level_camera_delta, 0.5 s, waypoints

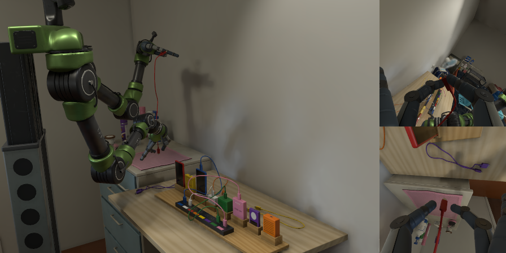R -174 548 1894, -7 85 52, -83 24 -50, 66, tips 0 -21 145, 12 103 128, -12 22 146. L -124 84 1954, 71 16 -69, -59 -39 -70, 51, tips 0 15 143, 12 -104 128, -12 -2 142. Base. Camera 748, -1 23 97, 100 5 0

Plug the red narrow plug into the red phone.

R500500502500500500499t500500500i500500500m500500500 L500500500500500500485t500491496i500500500m500513493
